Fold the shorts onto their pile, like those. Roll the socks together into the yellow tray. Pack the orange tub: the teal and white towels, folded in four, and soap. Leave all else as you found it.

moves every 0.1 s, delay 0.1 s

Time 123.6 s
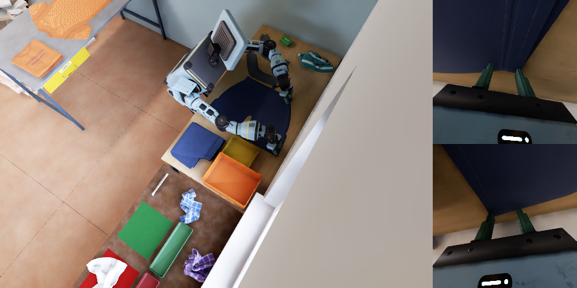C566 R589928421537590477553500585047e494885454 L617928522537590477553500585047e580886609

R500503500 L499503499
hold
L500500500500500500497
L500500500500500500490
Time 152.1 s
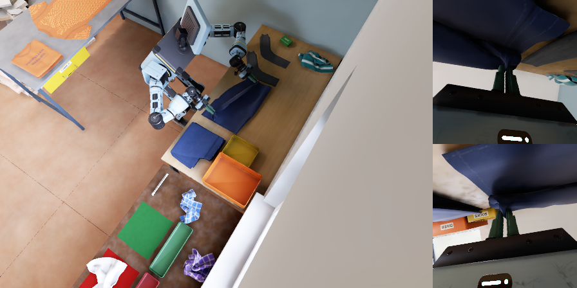C566 R478915492572554456553500585015e383891462 L555916558571554455553500585012e527889659

R498498501 L498497500
R499496501500500500523 L499496500500500501510
R500487501501500502500 L499487500502500503500
R500477500503500504507e505483501 L499478501503500505507
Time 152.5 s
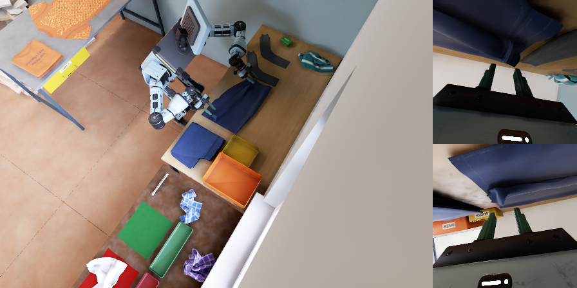C566 R477914492571554455554500584041e384891462 L555915559571554455553501585041e527888660

R500473500503500505500e504480500 L499474501503500505500
R500473500503500506507 L499473500503500505508
R500474500504500506500 L499473500503500506500
R501474501504500506500 L499474501504500507500
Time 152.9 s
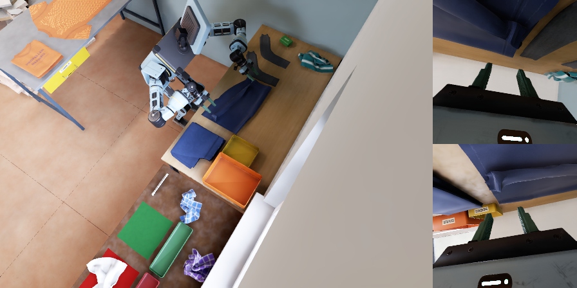C566 R477903492566561457554500584055e386883462 L554905559567561458553500585056e527881658

R501477508505500509500 L493477504506500509500
R501482514507500511504 L486481507507500511503
R501484518508500512500 L483483508507500513500
R501484518508500513500 L483483507508500513500
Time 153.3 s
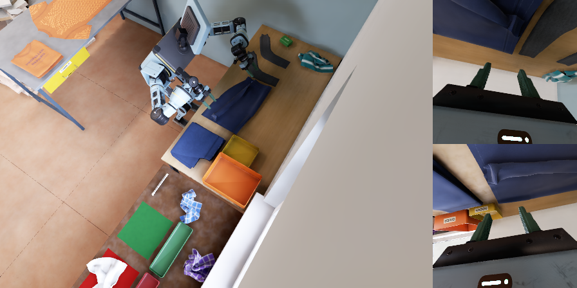C566 R477893495558573463554500584059e393876463 L551894561558573464553500585059e526874655

R501483518508500513500e523479510 L483482507508500513500e496481491
R501483518508500513504e519474511 L483482508508499513504
R500483518508500513500e518473513 L482482509508499513500
R501483518508500513500e517474514 L482482508508500513500
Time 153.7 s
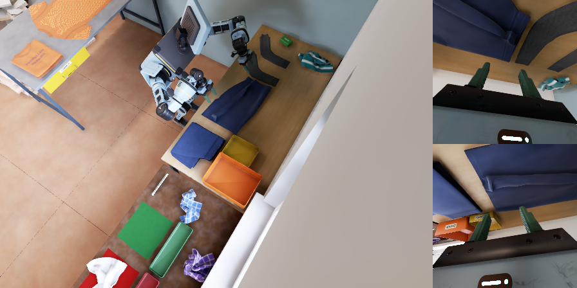C566 R477886504542587473553500585063e403867468 L543887565542587474553500585063e525866651

R501483518508500513500e516478514 L483482508507500513500e495481491
R500483518508500512503e516480515 L483481508507500513504e493477493
R500482519508500512500e517482515 L482480508508500513500e492480490
R500483517508500512500 L483483507507501513500e493483490
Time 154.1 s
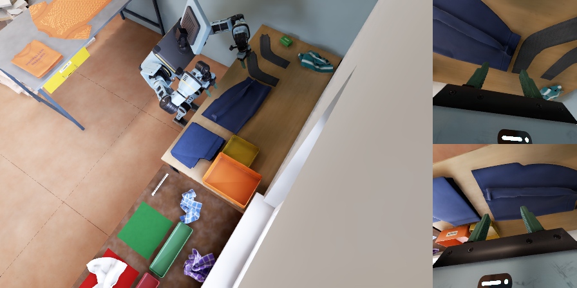C566 R478878512524596485553500585066e411857474 L536878568524596485553500585067e522858647

R500490510505500507500 L490490505504500508500
R500497503501500502500 L497497502502500502500
hold
hold
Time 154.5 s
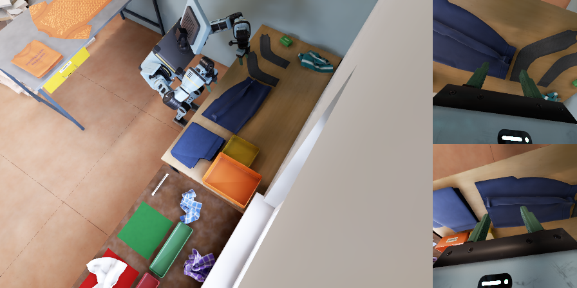C566 R478874517512599492553500585066e416853478 L531874571512599492553500585067e520854644

L501500500
hold
L501500500
R501501499 L502501500
hold
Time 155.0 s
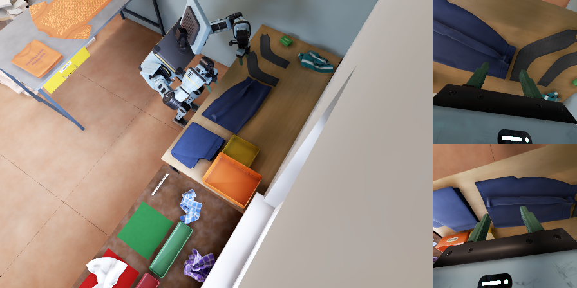C566 R478874516513599492553500585066e415853478 L531874571513599492553500585067e520853644

hold
hold
R509513494501501501508e498500499 L506513490500501501507
R519526487501503501515e501503499 L513526481501503501514
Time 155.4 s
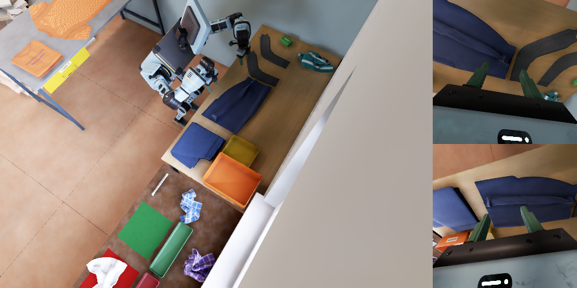C566 R478874516512599492553500585067e416853478 L532874570512599492553500585067e521854644

R523531483501503501500 L517532477502504501500
R522530484501503502507 L516530477501504501508
R521529485501503502500 L515529478501505501500
R521530485501503501508 L515530479501505501507
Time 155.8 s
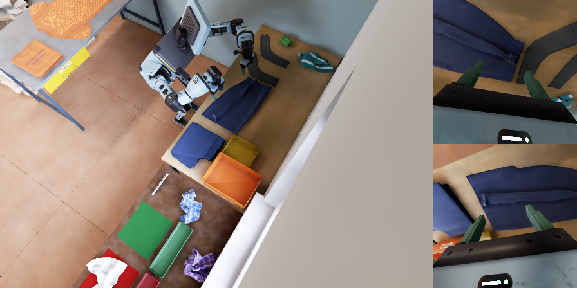C566 R488888509509599493557500582088e418857477 L539888560510599493558500581089e521860636

R521530484501503501500 L515531478501504501500
R521530484501503501507 L515530478501504501507
R521530485501503501500e509511503 L515529478501504501500
R521530485501503501507 L516529478501504501508
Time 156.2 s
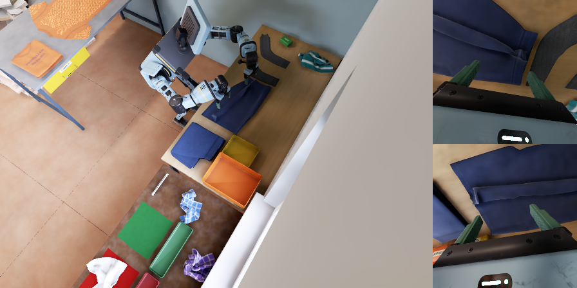C566 R497901502506600495561500579103e423865478 L545901550507600495564500577103e520866626

R521529485501503501500 L515530478501504501500
R520529485501503501500 L514529480501504501500
R513525491 L509525487
R504521498 L503521496e500508497
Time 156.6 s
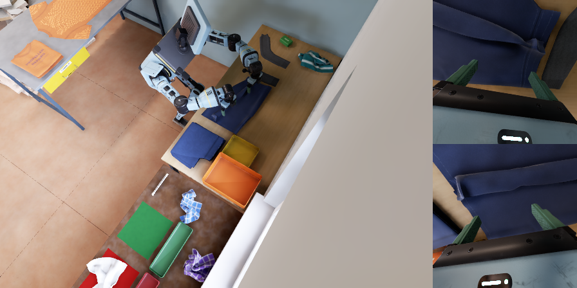C566 R506914495504600497565500576110e428871480 L551914541504600496568500573110e516873612

R500518501 L501518500e503506505
R499518500 L500518501
R499519500 L500519500
R500518500 L500518500
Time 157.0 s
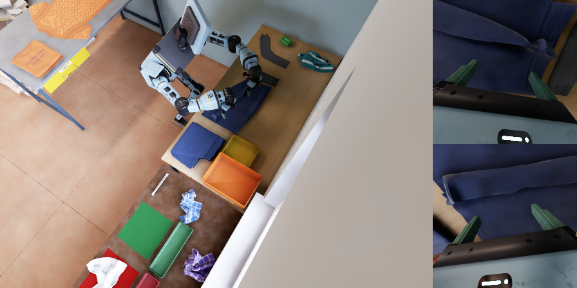C566 R506923495504600496565500576110e429875480 L552923541504600496568500573110e516876612

R500511500 L500511500
hold
hold
hold
hold
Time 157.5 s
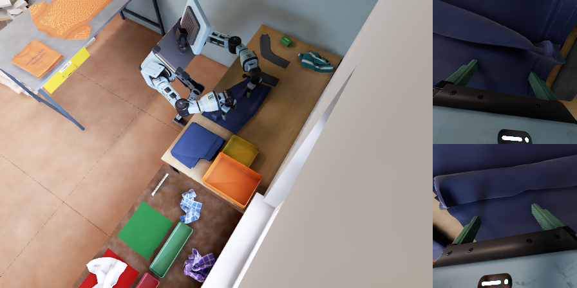C566 R506927496505600496565500576110e429878479 L552927541504600496568500573110e517879613

hold
L499499500
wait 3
L500501500
R500501500
L500501500
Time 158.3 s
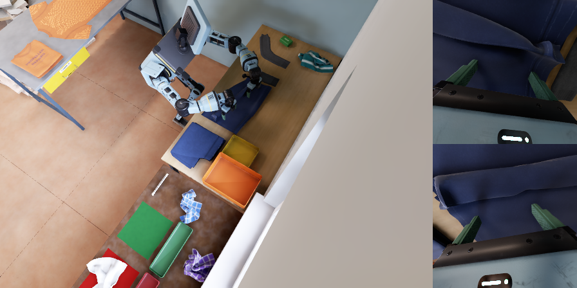C566 R506927495505600496565500576110e428878479 L551926541504600496568500573110e517879613

R500502500 L500502500
hold
R500501500 L500501500
R500501500 L500501500
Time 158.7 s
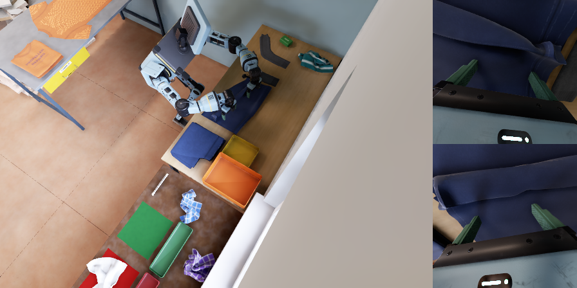C566 R506927496505600496565500576110e428878479 L551927541504600496568500573110e517879613

R500502500 L500502500
hold
R500501499 L500502500
R500501500
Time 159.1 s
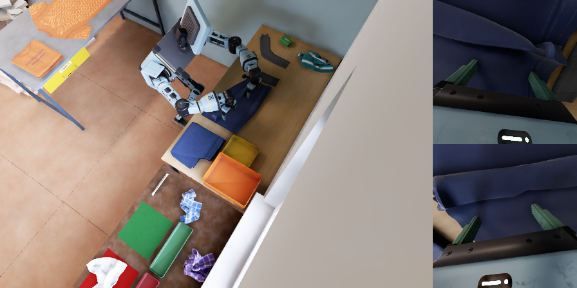C566 R506928496505600496565500576110e429878479 L551928541504600496568500573110e517880613

R500502500 L500501500
L500501500
R500501500 L500502500
R500501500 L500502500
